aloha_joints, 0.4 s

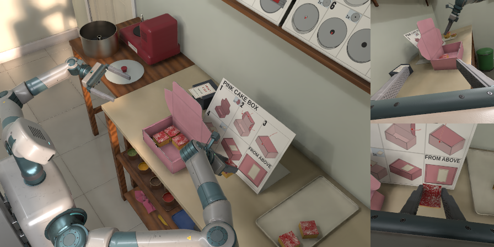R joints 105 43 -96 116 -120 79 78, 704 -202 955, 68 -2 -73, -2 -100 0, 49. L joints 2 75 10 100 148 -58 99, 560 422 985, 47 -87 -14, -87 -43 -22, 128. Torso joints 541. Base. Camera 15 -889 2156, 40 58 -71, 82 -57 0
[0.034, 1.310, 0.168, 1.740, 2.584, -1.021, 1.721, 1.00, 1.837, 0.756, -1.668, 2.033, -2.098, 1.375, 1.368, 0.38, 0.541, 0.000, 0.000, 0.000]

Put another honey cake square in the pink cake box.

[0.032, 1.309, 0.169, 1.740, 2.584, -1.020, 1.721, 1.00, 1.851, 0.521, -1.655, 2.113, -2.090, 1.523, 1.625, 0.38, 0.541, 0.000, 0.000, 0.000]
